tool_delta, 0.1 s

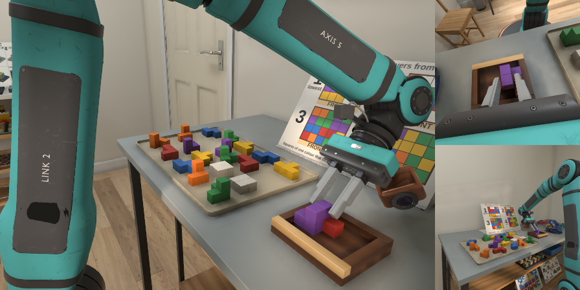R 182 266 420, -60 70 -38, -53 0 85, 30. Camera 321, 0 35 94, 100 0 0

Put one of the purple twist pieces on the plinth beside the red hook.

R500500500499500500505
